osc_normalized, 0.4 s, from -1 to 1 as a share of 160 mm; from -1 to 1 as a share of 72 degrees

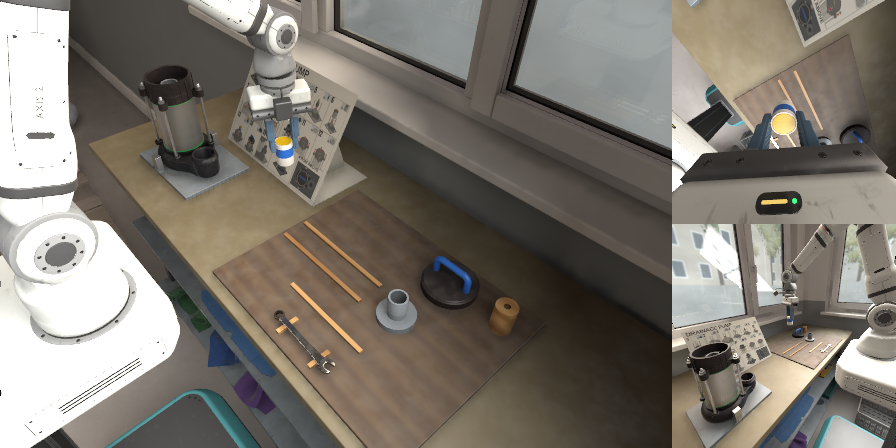R 503 22 278, 1 0 -100, 91 -42 1, 34. Base. Camera 45 -650 809, 49 55 -68, 74 -67 -1

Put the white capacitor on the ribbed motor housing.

[-0.020, 0.726, 0.108, -0.003, 0.002, 0.082, 0.47, 0.000, 0.000, 0.000]
